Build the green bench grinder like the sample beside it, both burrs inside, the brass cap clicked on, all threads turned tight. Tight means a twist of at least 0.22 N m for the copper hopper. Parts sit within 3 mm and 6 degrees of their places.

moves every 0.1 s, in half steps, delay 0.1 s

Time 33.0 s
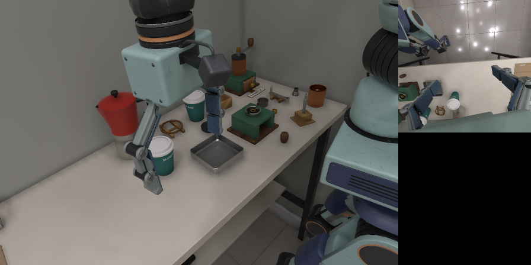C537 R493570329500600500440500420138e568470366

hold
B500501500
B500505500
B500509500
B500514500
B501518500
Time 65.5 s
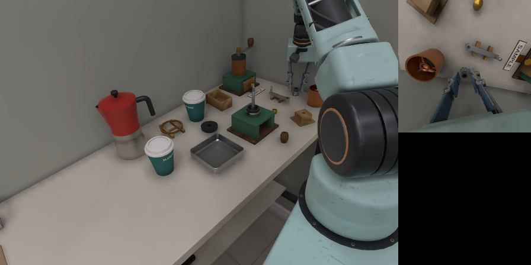C537 R585627486504599515405500530027e555518402

hold
hold
hold
R498484499
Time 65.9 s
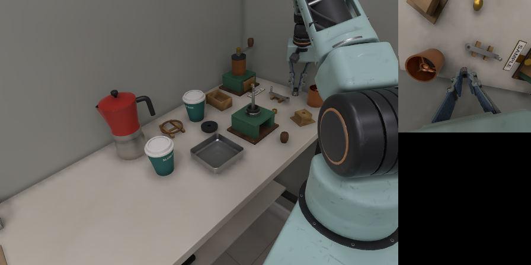C537 R585627486504599515405500530016e555518402

R495454496500498500500
R484424483500492500500
R467404465498482499500
R452398450498472499500
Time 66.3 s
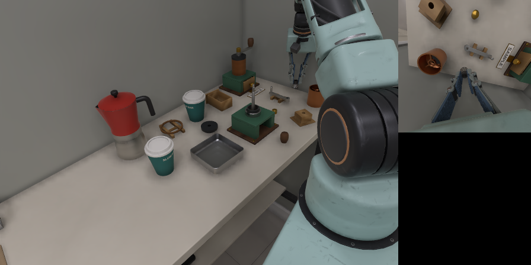C537 R581612482503599516403500523016e553506395

R442400443498462499500
R438406437498454499500
R433412432498452499500
R430416429498452499500
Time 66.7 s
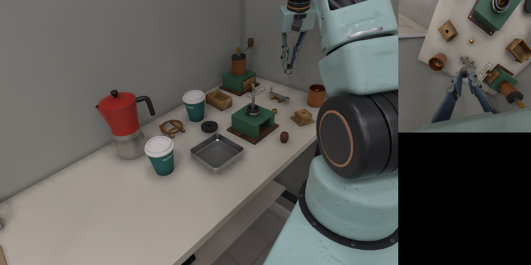C537 R568592468499599517400501492016e549488378

R426422425498452501500
R423430422498452501500
R419440417498452499500
R417458416498452499500
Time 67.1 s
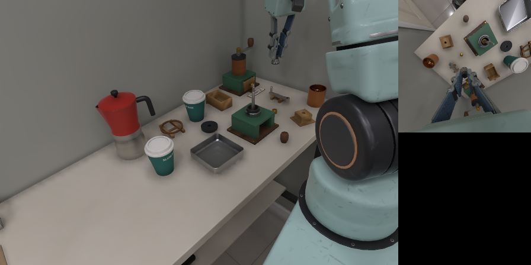C537 R552576451494599515410501457016e548475359

R421482422498456501500
R436510437498464501500
R453534454498474501500
R471544472498484501500
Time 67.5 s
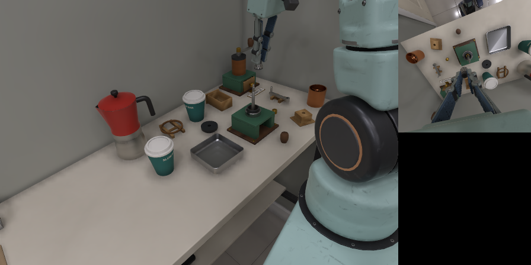C537 R538577437490599512424501435016e548471348

R486542490
R497530497500498500500
hold
R502502501
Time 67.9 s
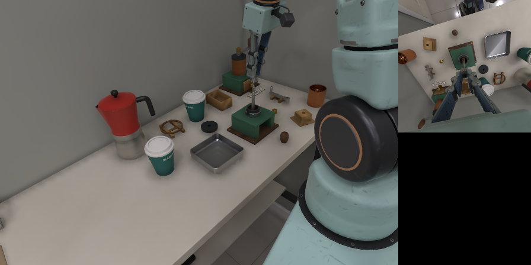C537 R536584435489599512427500432016e547472350

hold
hold
hold
R500508500
R502518501
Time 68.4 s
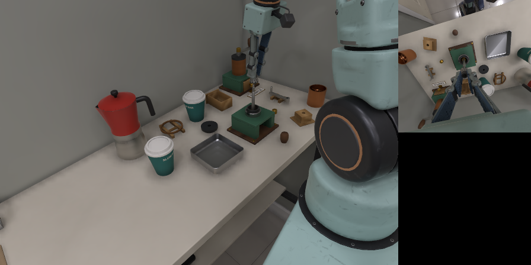C537 R536584436489599512426500432016e547472351

R502530501
R500540500
R500550500
R500554500
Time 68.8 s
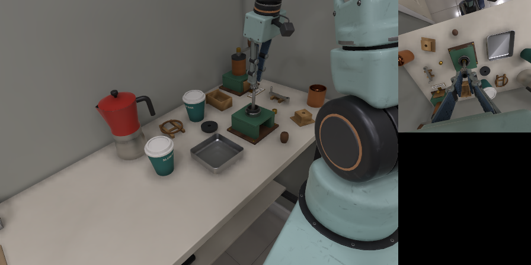C537 R537591436489599512426500432016e547474355

R500554500
R500554500
R500546500
R500538500
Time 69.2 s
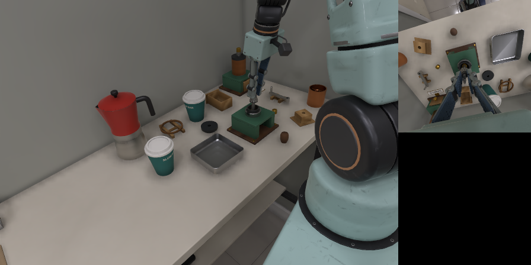C537 R537603436489599511427500432016e546477362

R500528500
R502520501
R502510501
hold
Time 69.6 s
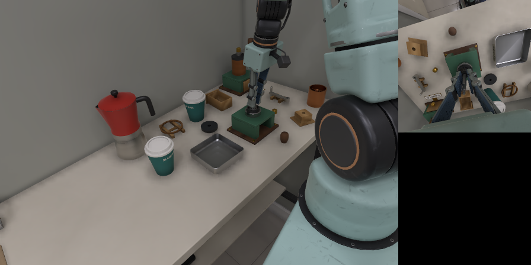C537 R537609436489599512427500432016e546478364

hold
hold
hold
R500500500500500500500
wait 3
R500500500500500500515
hold
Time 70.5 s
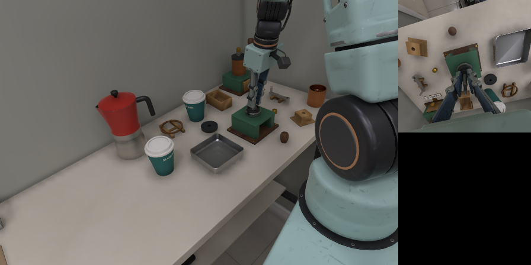C537 R537609436489599512427500432016e546478364

hold
hold
hold
hold
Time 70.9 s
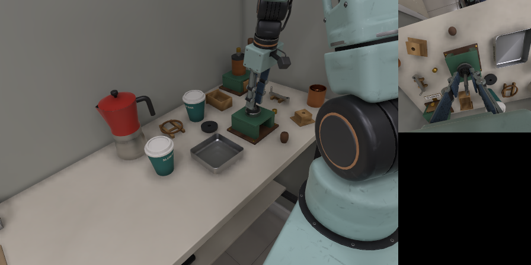C537 R537609436489599512427500432031e546478364

hold
hold
R502472501500500500540
R502444501
R500432500
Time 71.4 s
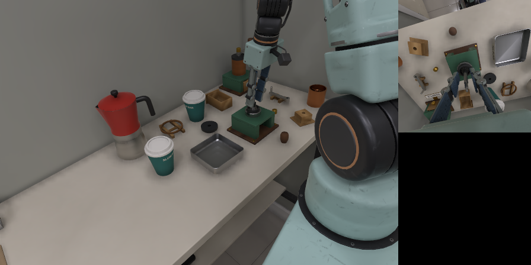C537 R537603436489599512427500432042e546476361

R500438500
R509442505498498499500
R522446509497492497500
R548442521495484494500
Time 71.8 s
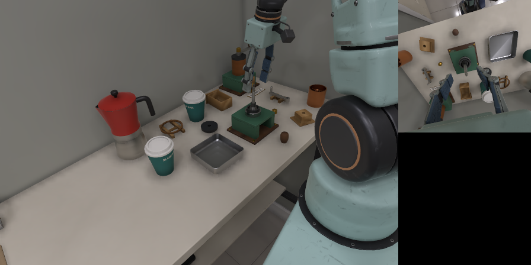C537 R539589436490599511428500430071e547473355

R571440534494478494500
R592458547492472493500
R605484553492466491500
R608510556493466489500
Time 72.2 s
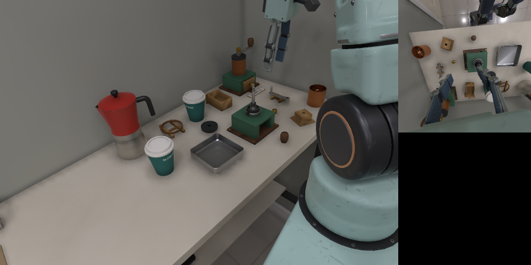C537 R558580446494600503444499417071e552477363

R608528556495466488500
R605544555496466486500
R599554553498466487500
R594564549498468487500
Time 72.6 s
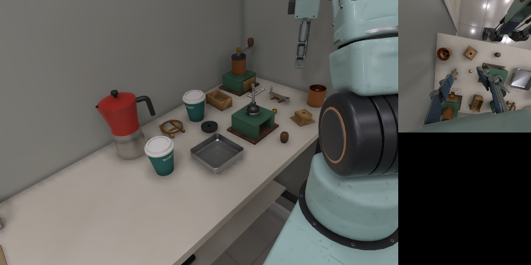C537 R581589458502600498468499405071e559488379

R589572546500470487500
R570576538501476490500
R552576528502482492500
R527564514
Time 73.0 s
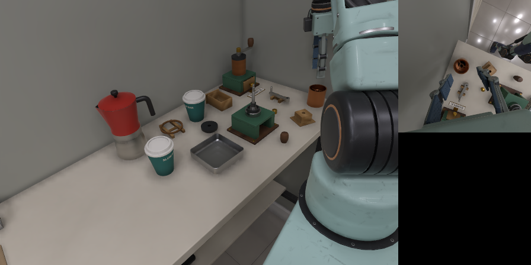C537 R597605466509600498486499401071e565501390

R509548505
R498526501501500498500
hold
hold
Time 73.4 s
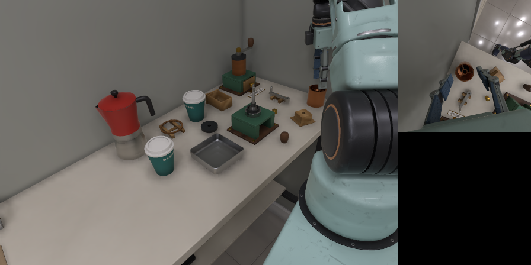C537 R598612467511599498487500401071e566504393

hold
hold
hold
R500516500
R502532501
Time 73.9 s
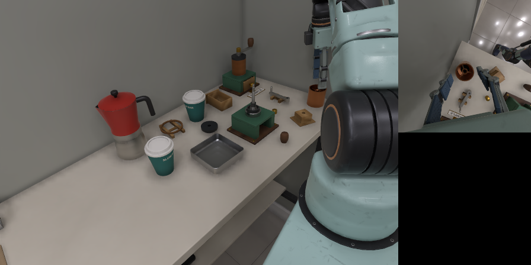C537 R598612467511599499487500401071e566504393

R501542502
R499542502
R498536499
R500526500
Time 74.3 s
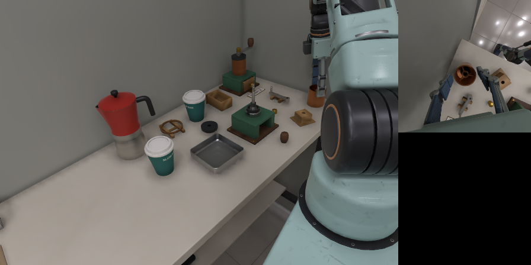C537 R598621467511599498487500401071e567508396

R500512500
hold
hold
R500500500
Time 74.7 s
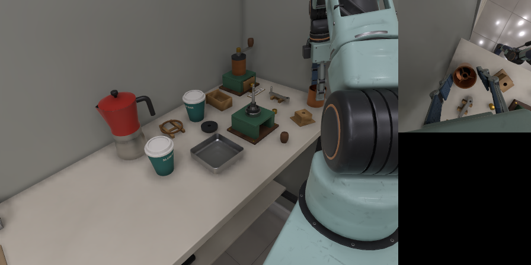C537 R598623467511599498487500401071e567509396

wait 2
R500500500500500500460
R500500500500500500460
R500500500500500500460
R500500500500500500460
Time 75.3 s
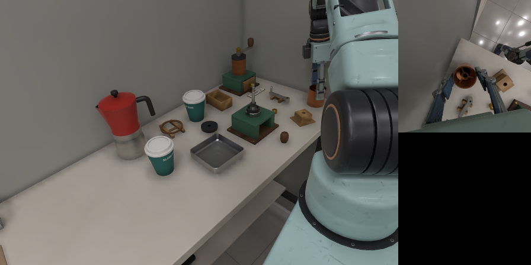C537 R598623467511599498487500401058e567509396

R500500500502500501490
R500500500502500501490
R498486499500498500490
R494458498500496500500
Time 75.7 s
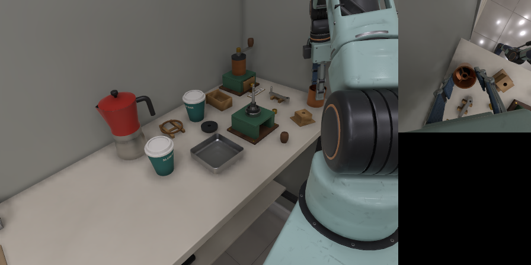C537 R598622467510599499487500401058e567508395

R480428492500486500500
R457408476500472500500
R438402469500456500500
R429402464498440499500
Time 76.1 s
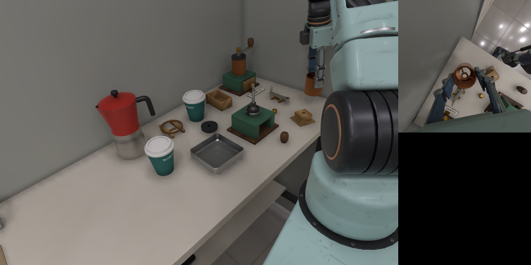C537 R589604463511599502508501400058e563494385

R423408464498430499500
R421412464498426499500
R420414461498424499500
R417416462498424501500
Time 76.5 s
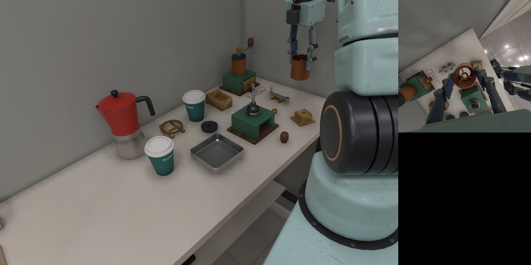C537 R572584454509599507559500420058e559480368

R412422459498424501500
R407434455500424500500
R402454451500428500500
R399478448498432501500
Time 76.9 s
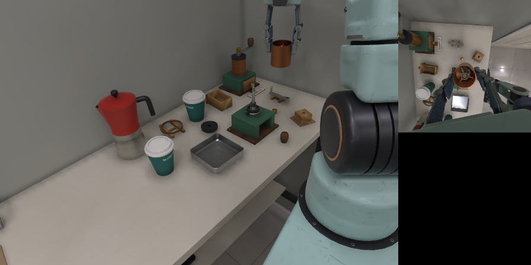C537 R552570444505599511594500465058e556472353

R412506452498442501500
R434530463499460502500
R457544476499476502500
R480544490
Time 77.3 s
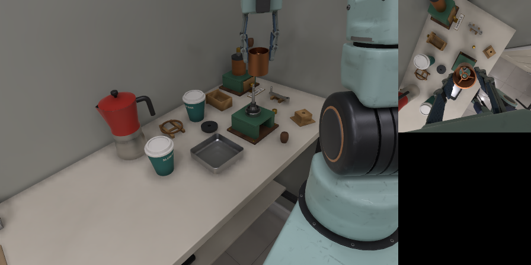C537 R537575436501599511600500497058e554471349

R496532499
R502514501500500500500
hold
hold
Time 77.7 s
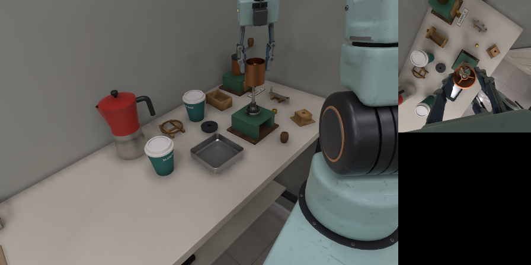C537 R536579436500599511600500498058e554471350

hold
R500500500
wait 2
R498508501
R496518501498500499500
R496532501
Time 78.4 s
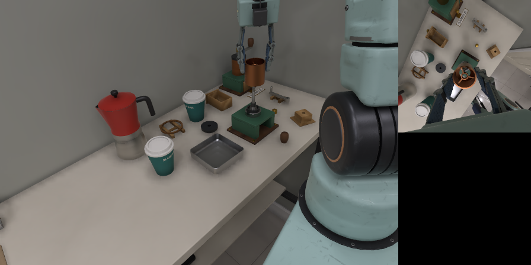C537 R536581436500599511600500498058e553472352

R498542501
R500550500
R500556500
R500558500
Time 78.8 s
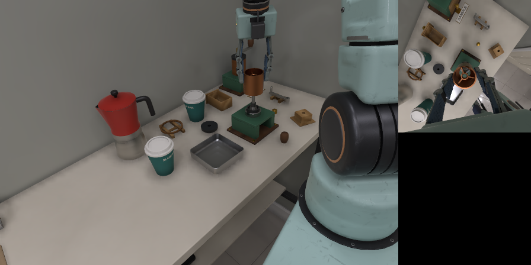C537 R536591436501599510600500498058e553474357

R500556500
R500546500
R501540498
R501528498
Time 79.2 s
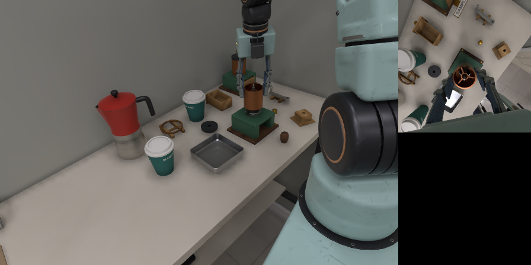C537 R536602436501599510600500498058e553477363

R500518500
R500508500
hold
hold
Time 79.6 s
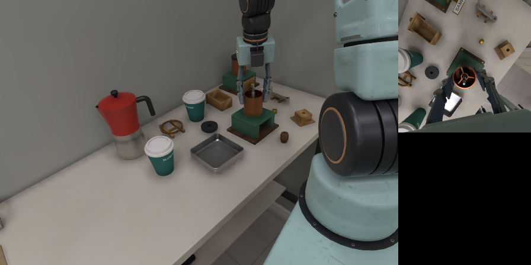C537 R535605436501599511600499498058e553478365

hold
hold
hold
hold
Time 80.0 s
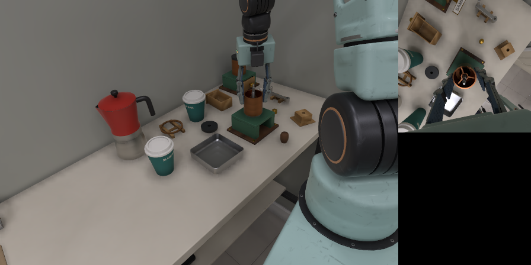C537 R535605436501599511600499498058e553478365

R500504500500520500500
R500504500500540500500
R499504502500560500500
R499504502499578502500
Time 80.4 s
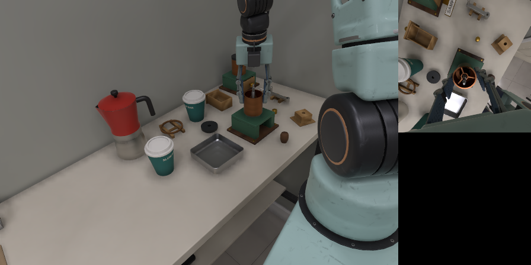C537 R535605436504599510596500471058e550478365

R499504502499594502500
R498504501500604500500
R498504501500606500500
R498504501500604500500e459514511
